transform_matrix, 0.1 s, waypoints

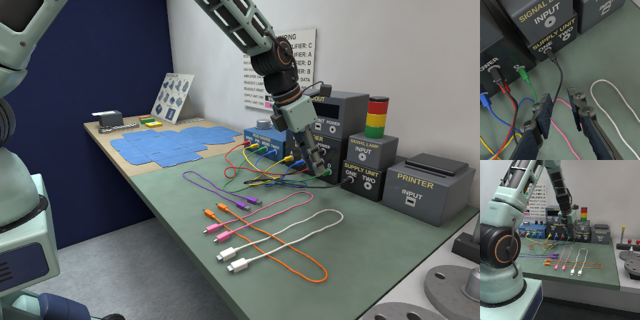R 653 -113 98, 40 -13 -91, -35 -94 -1, 28. Base. Camera 131 -537 355, 54 77 -35, 81 -58 -3
matrix: 0.848 -0.349 0.400 0.653 -0.322 -0.937 -0.135 -0.113 0.421 -0.014 -0.907 0.098; gripper: 0.028
base: 0.000 0.000 0.000

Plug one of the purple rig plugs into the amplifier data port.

matrix: 0.414 -0.891 0.186 0.564 -0.811 -0.454 -0.368 -0.049 0.413 0.001 -0.911 0.108
